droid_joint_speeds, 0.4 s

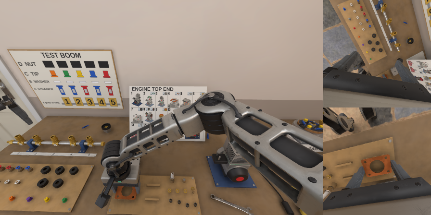R joints 85 -5 -115 85 -93 65 -78, 357 81 33, 0 0 -100, 18 98 0, 75. L joints 135 75 -118 116 -88 91 -99, 410 361 312, 27 11 -96, 66 -75 10, 110. Torso joints 444. Base. Camera 128 -14 537, 82 -13 -55, -16 -99 0

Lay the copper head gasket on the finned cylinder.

[0.36, 0.48, 0.07, 0.60, 0.13, 0.06, 0.02, 0.41, 0.01, 0.00, -0.01, 0.00, 0.01, 0.00, 0.00, 0.00, -0.003, 0.000, 0.000, 0.000]
